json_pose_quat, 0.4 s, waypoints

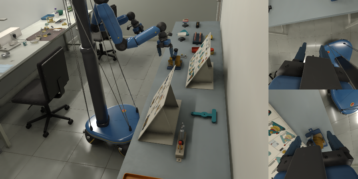R 500 -139 1001, 13 -4 -99, -82 56 -13, 92. L 344 222 1019, 42 1 -91, -50 -83 -24, 48. Base. Camera 291 -1876 1823, -3 84 -54, 100 -2 -9
{"right": {"position": [0.500, -0.139, 1.001], "rotation": [0.047, -0.466, 0.882, -0.046], "gripper": 0.092}, "left": {"position": [0.344, 0.222, 1.019], "rotation": [0.066, -0.934, 0.283, -0.206], "gripper": 0.048}, "base": [0.000, 0.000, 0.000]}

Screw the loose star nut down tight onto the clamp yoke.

{"right": {"position": [0.432, -0.176, 1.008], "rotation": [0.091, -0.565, 0.815, -0.090], "gripper": 0.094}, "left": {"position": [0.344, 0.223, 1.019]}}
